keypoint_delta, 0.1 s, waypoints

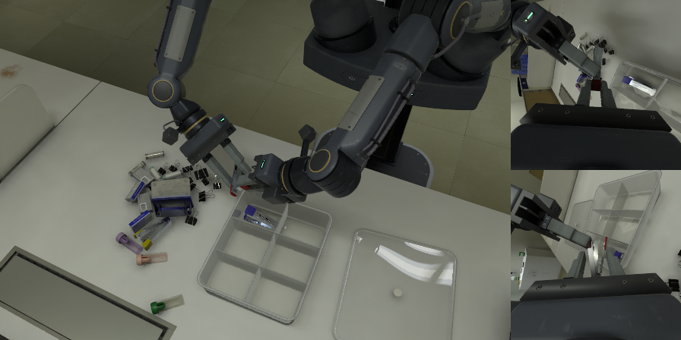R -68 732 543, 61 56 -55, -74 66 -14, 39. L -45 720 512, -67 64 37, 68 74 -5, 17. Camera 1631, -3 80 60, 100 4 0

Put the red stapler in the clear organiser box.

R501499499510491502491508498 L499500501497496499505505499
